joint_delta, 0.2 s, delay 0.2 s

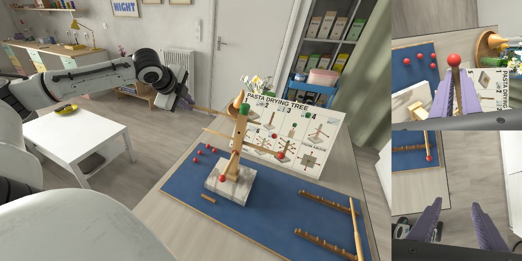R joints 113 70 -88 126 -81 97 -124, 393 -290 343, 24 0 -97, 0 -100 0, 54. L joints 114 90 -106 116 62 -65 -42, 521 483 325, 68 19 -71, 68 20 70, 12. Torso joints 400. Base. Head 45 36. Camera 132 62 625, 57 57 -59, 71 -71 0

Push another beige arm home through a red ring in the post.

L480432508526470472597488 B500500500 E500501
